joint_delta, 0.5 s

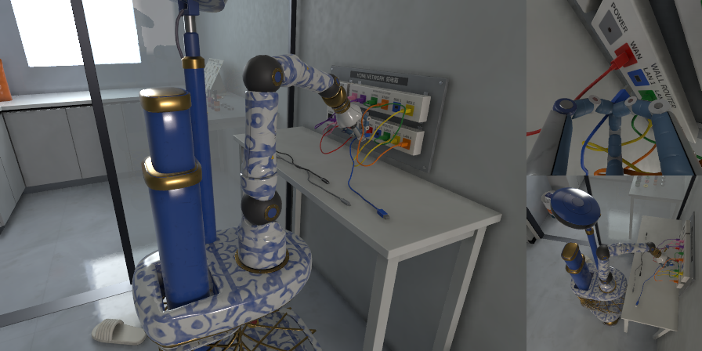R joints -8 -3 18 110 -26 37 105, 530 164 117, 67 3 -74, 35 -89 28, 1, tips 0 -10 133, 5 3 131, -8 6 133. Torso joints 261. Base. Camera -255 -726 443, 37 84 -39, 91 -41 -1

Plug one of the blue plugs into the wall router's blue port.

R502510501494486492511499t500507495i495497496m508494493
